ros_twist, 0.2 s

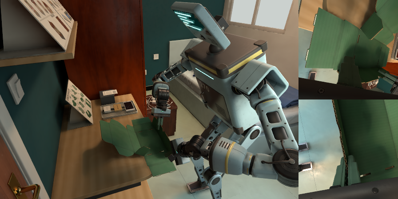R 388 -73 798, 26 37 -89, 96 -1 28, 3. L 435 175 823, 34 -62 -71, 0 -76 65, 0. Base. Camera 709 795 1517, -25 -84 -49, -95 31 -3

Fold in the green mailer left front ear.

right_twist: {linear: {x: 0.000, y: 0.000, z: 0.000}, angular: {x: 0.00, y: 0.00, z: 0.00}}
right_gripper: {position: 0.000}
left_twist: {linear: {x: -0.202, y: 0.048, z: -0.046}, angular: {x: 0.00, y: 0.00, z: 0.00}}
left_gripper: {position: 0.000}
cmd_vel: {linear: {x: 0.000, y: 0.000}, angular: {z: 0.00}}
